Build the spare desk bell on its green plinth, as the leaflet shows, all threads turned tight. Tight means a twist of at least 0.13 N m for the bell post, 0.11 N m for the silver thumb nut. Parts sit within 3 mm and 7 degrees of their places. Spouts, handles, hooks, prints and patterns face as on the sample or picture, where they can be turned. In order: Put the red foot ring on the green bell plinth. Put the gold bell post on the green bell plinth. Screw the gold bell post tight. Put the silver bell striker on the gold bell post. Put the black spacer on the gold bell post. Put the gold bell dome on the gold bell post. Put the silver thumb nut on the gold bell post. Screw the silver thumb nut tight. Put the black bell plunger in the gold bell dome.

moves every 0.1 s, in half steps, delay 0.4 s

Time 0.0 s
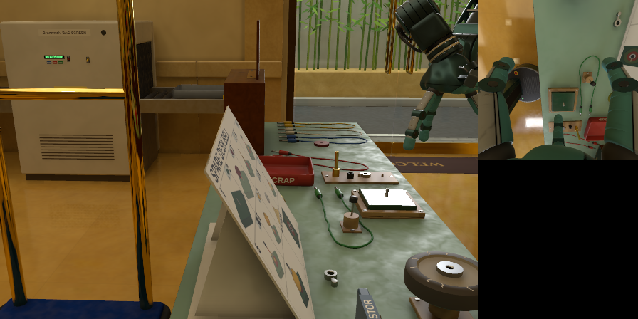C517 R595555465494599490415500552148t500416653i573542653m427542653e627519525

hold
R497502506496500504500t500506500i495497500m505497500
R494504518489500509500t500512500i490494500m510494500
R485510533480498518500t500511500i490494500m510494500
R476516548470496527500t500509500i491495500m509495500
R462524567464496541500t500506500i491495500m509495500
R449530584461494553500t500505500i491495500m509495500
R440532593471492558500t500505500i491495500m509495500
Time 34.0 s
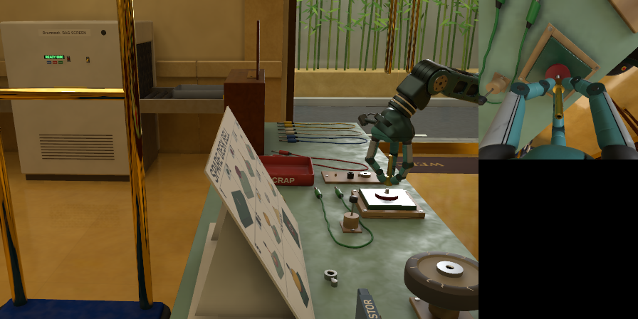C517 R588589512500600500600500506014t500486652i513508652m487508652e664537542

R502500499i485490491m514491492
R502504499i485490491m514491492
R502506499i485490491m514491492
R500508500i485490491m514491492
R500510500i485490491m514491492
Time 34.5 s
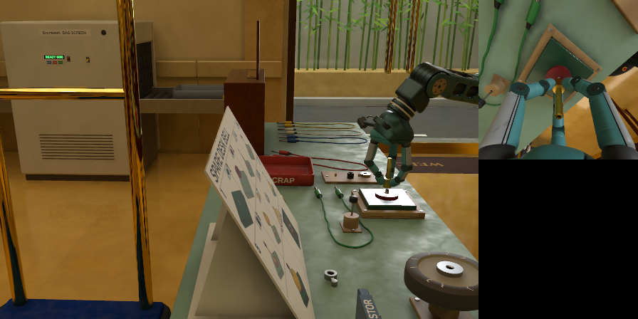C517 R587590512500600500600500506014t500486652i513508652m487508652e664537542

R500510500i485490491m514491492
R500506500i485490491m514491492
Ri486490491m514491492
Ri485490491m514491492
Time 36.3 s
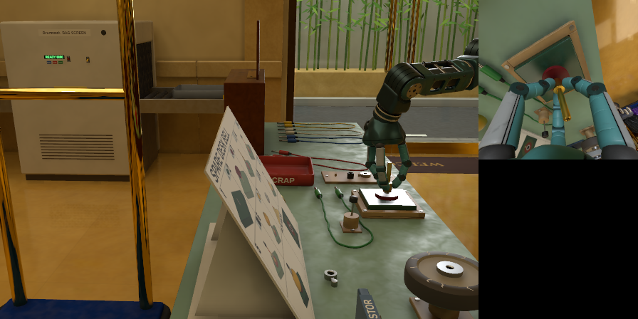C517 R588593512509597478540476411015t500485652i514508652m485509653e649522536

R503498495500612500500i495496497m505496497
R502498493499612498500i495496497m505496497
R501498494499612498500i495496497m505496497
R499498496500612500500i495496497m506495497
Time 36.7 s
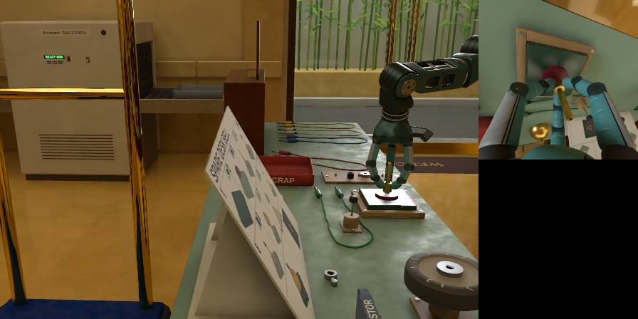C517 R588593512485596476451472417016t500485652i514508652m485509653e647521537

R498498494498612501500t500503498i495496497m505496497
R496498495498612501500
R496498495498612501500
R495498497500614500500
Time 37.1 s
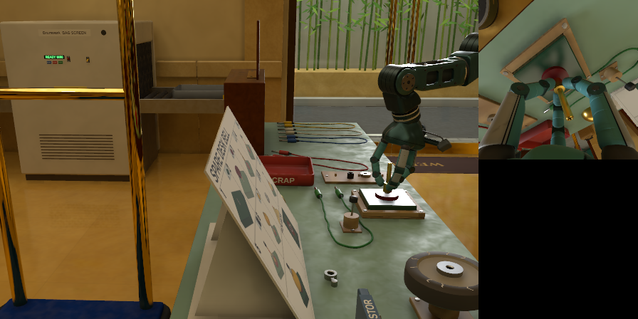C517 R588593512474596492408473471016t500486652i515509652m485509652e646519537

R496498498500614500500
R494498499498612501500
R494500499498612501500
R496498501500614500500
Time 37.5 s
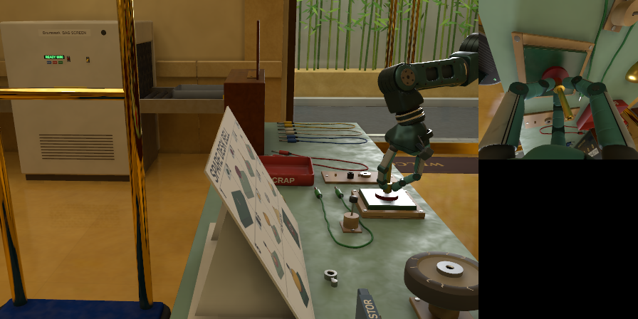C517 R588593511476596514417472549016t500485652i515509652m485508652e647520537

R495498504501612502500
R495500504501612502500
R497500503500602500500
R498498501498584501500
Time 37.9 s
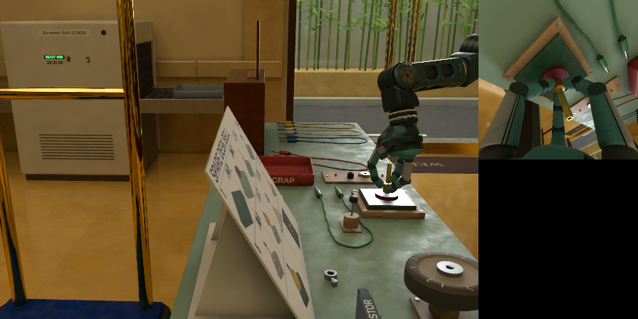C517 R588593511495596527482473594016t500485652i515509652m486508652e647520538

R500498503498556501500
R501500502500526500500
hold
hold
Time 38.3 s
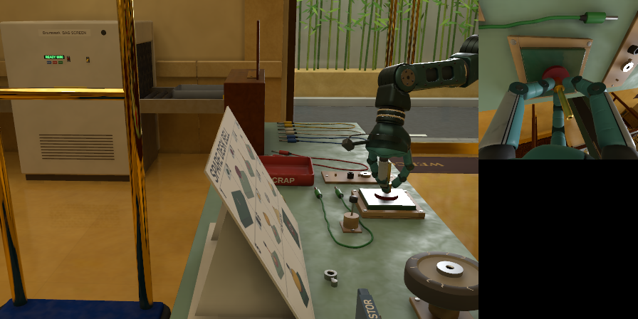C517 R587593511517596521559473576016t500484652i515509652m486508652e647521538

hold
hold
Rt500504499i494495497m504497498
R504498502
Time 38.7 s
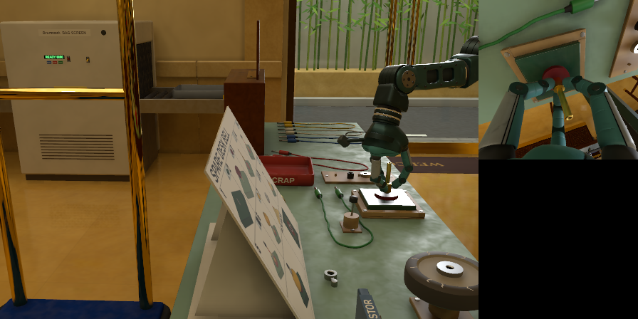C517 R587593511519596519567473569016t500484652i515509652m486508652e648521538

hold
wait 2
Rt500502499i497498498m502498499
R501500502500498500500t500501500i499500500m500500501
R501500502500496500500t500499500i501500500m499501500
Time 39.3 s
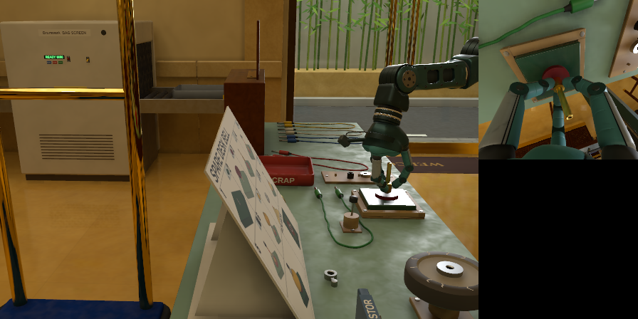C517 R587593511519596519567473569016t500484652i515509652m486508652e648522538

R501500502500492500500t500498500i501501500m499501500
R503500500500470500500t500497500i502501500m498501500
R504500499500442500500t500497500i503502500m497502500
R503500497502416499500t500497500m498501500
R505500496500398500500t500499500
R503498497500390500500t500499500
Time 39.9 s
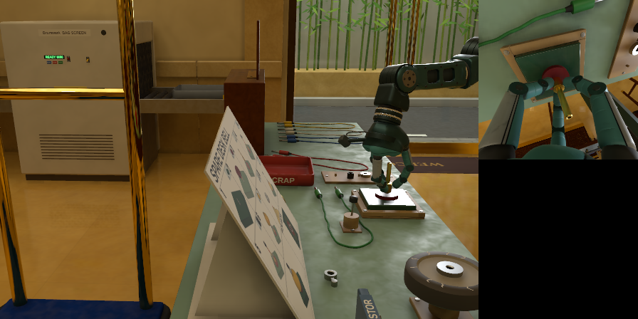C517 R588593511518596520563473573020t500482653i516509653m484509652e648522538

R506500501500388500500m499500500
R504498502500388500500
R504500502500388500500
R503500503500388500500
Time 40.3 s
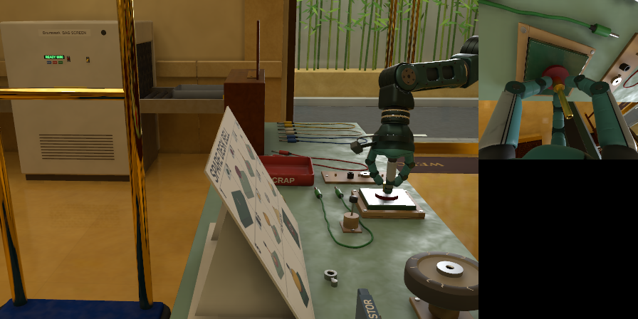C517 R588593511505596527515472595025t500479653i519511653m482510652e648521538

R503500503499388498500
R501498504499388498500
R501498504500388500500m499500500
R501500504500388500500
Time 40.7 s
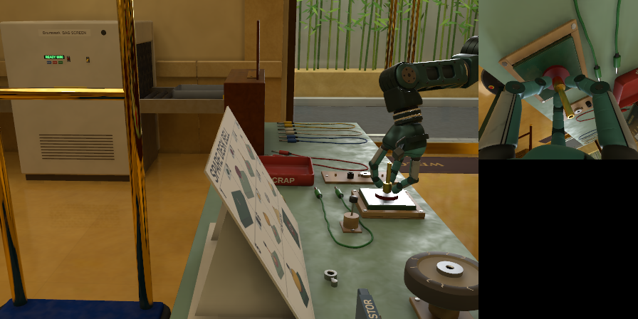C517 R589593511480596520432472568026t500479653i519511653m482511652e648521538

R500500503502388499500
R497500503501390502500
R497500503500388500500
R498500501502388499500
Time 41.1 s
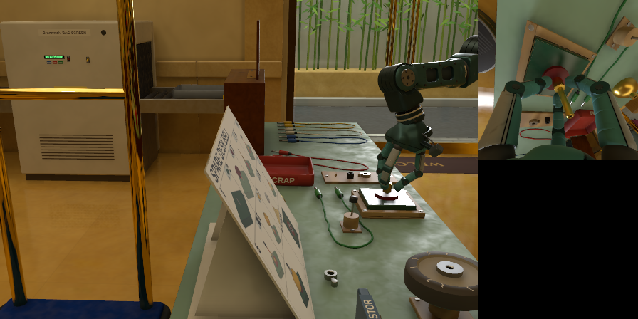C517 R589593512472596498404472495027t500479653i519511653m481511652e647521538

R496500501500388500500
R497500500500388500500
R496500501501388502500
R496500498501388502500
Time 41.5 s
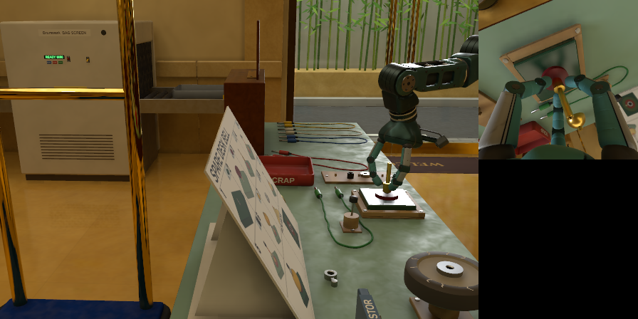C517 R588593512480596480432472433027t500479653i519511653m481511652e647521538

R497500497500388500500
R497500497500388500500
R497500497500388500500
R497500497500388500500
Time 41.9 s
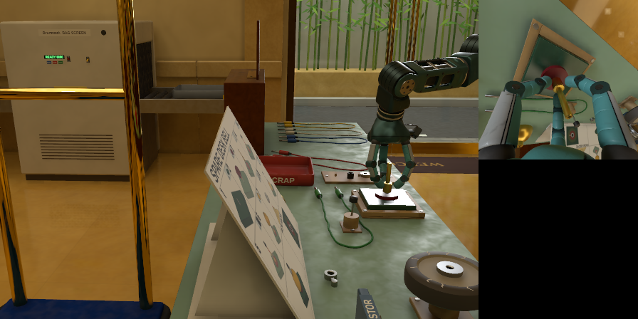C517 R588592512501596472504472404027t500479653i519511653m481511652e647520537

R497500497498392501500
R499500496498408501500
R500500497501428502500
R500500500501458502500
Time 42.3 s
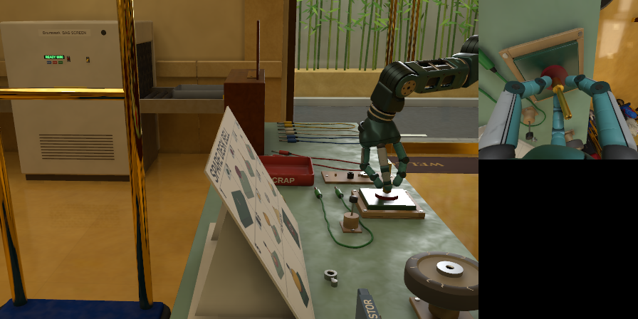C517 R588593512522596483574472439027t500479653i519511653m481511652e647521537

R500500500
hold
hold
hold
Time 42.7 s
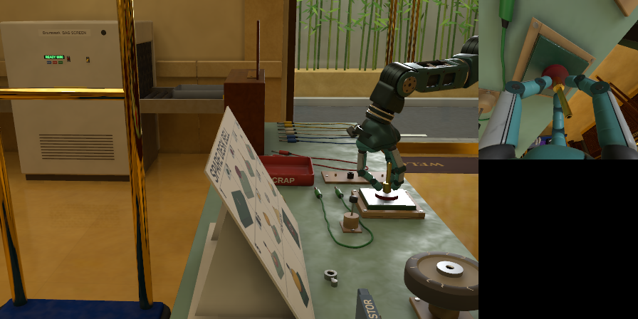C517 R587592511528596500596472500027t500479653i519511653m481511652e648521538

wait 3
Rt500505500i495497500m504498500
hold
R500500500499502498500t500506500i495497500m504497500
R500500500499504498500t500501500i495497500m504497500
R500500500500506500500i499500499m504497500
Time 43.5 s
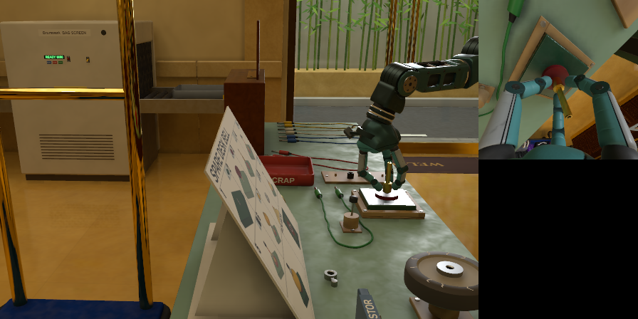C517 R587592512527596502596473506027t500479653i519511653m481511652e648522538

R500500500500512500500t500504498i496498497m503498498
R501500502500532500500t500508497i491495495m507496496
R500500503500558500500t500509496i489494495m508495495
R501500504500584500500
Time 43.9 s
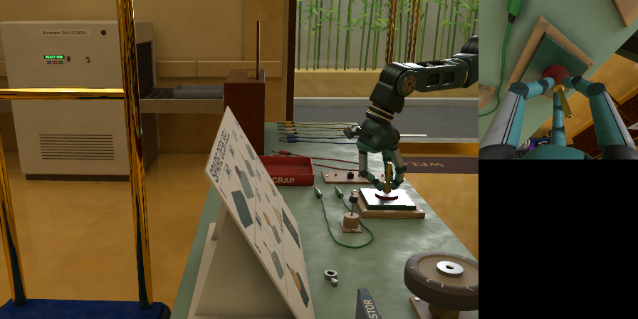C517 R587592512528596501596472505018t500483653i515509654m485509653e648521538

R504500505500602500500
R505500503500610500500i490494495
R505500503502612499500t500509496i489493494m510494494
R507500502502612499500t500510496i488492494m511493494
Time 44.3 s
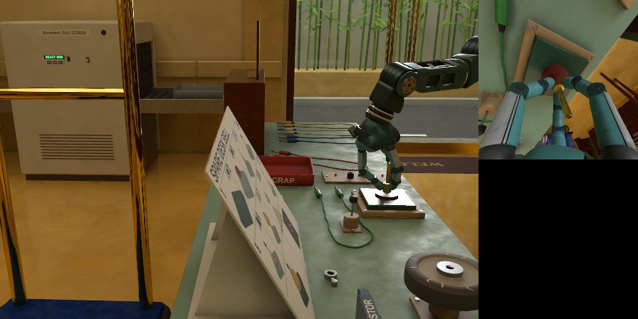C517 R587593512527596492592472474016t500484653i514508653m486508652e648521538

R506500501502612499500t500511495i487492493m512493493
R507500499500610500500
R507500499500610500500
R506500498499612498500
